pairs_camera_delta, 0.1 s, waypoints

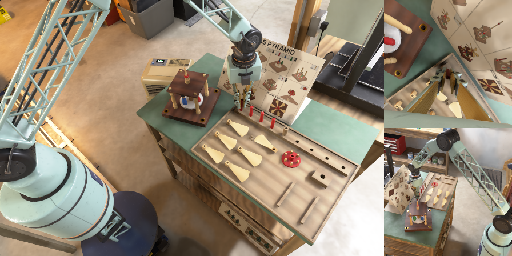R 225 -115 1068, 13 57 81, 99 -12 -8, 12. Base. Camera 903, -13 -57 -81

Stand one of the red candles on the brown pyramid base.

position x=-3 y=-9 z=-13 rotation rx=+0.1 ry=+0.2 rz=-0.1 grip=-12 | base forward=+0 left=+0 turn_left=+0.0
